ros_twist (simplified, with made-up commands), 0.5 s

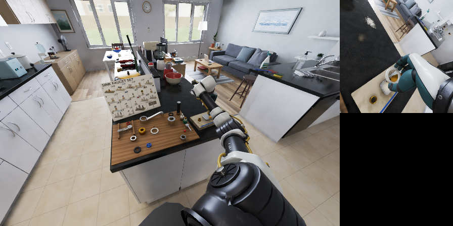R 399 -741 152, 0 0 -100, 18 -98 0, 50, tips 15 12 125, 21 79 125, 4 77 125, -12 73 122, -28 90 109. Base. Head -42 38. Camera 57 -65 624, 58 -52 -63, -67 -74 0

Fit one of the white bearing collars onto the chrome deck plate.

twist: {linear: {x: -0.081, y: -0.071, z: -0.010}, angular: {x: 0.00, y: 0.00, z: -0.59}}
gripper: {position: 0.036}
thumb: {thumb_x: 0.000, thumb_y: 0.000, thumb_z: 0.000}
index: {index_x: 0.000, index_y: 0.000, index_z: 0.000}
middle: {middle_x: 0.000, middle_y: 0.000, middle_z: 0.000}
ring: {ring_x: 0.000, ring_y: 0.000, ring_z: 0.000}
little: {little_x: 0.000, little_y: 0.000, little_z: 0.000}
cmd_vel: {linear: {x: 0.000, y: 0.000}, angular: {z: 0.000}}
head: {pan: 0.00, tilt: 0.00}
